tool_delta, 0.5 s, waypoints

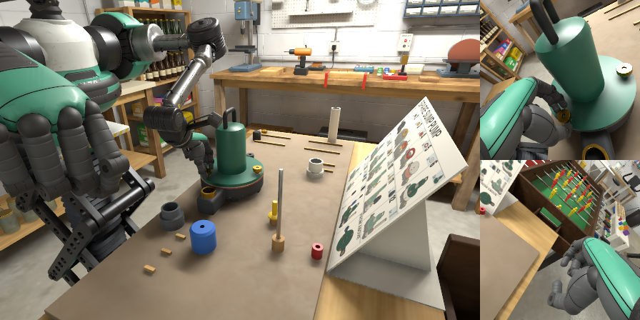R -147 130 202, 0 100 1, 94 0 -35, 14, tips 18 26 107, 17 68 108, 7 43 74, -10 41 66, -22 39 60. L -102 342 656, 17 98 7, -11 9 -99, 26, tips 16 -25 124, 24 -66 126, 7 -65 125, -10 -41 58, -22 -41 52. Base. Camera 1254, -1 43 90, 100 3 0

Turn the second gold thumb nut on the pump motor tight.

R500500500500500501501t500499501i500500500m500500499r500500500l500500500 L500500500511494429499t499498500i500500500m500498500r500501505l501502506 B500500500
